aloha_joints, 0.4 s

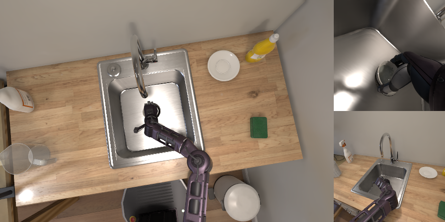R joints 79 25 -108 75 46 -49 75, 618 -83 758, 0 0 -100, 100 1 0, 59, tips 13 3 105, 18 76 105, 3 74 105, -10 71 102, -23 70 93. Torso joints 601. Camera 477 -157 1890, 12 -2 -99, -16 -99 0
[1.374, 0.429, -1.882, 1.305, 0.799, -0.851, 1.302, 0.74, 0.013, 0.003, 0.105, 0.018, 0.076, 0.105, 0.003, 0.074, 0.105, -0.010, 0.071, 0.102, -0.023, 0.070, 0.093, 0.601]

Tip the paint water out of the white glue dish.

[1.374, 0.429, -1.881, 1.305, 0.800, -0.852, 1.302, 0.55, 0.013, 0.013, 0.105, 0.018, 0.071, 0.106, 0.004, 0.070, 0.105, -0.010, 0.070, 0.102, -0.023, 0.073, 0.092, 0.601]
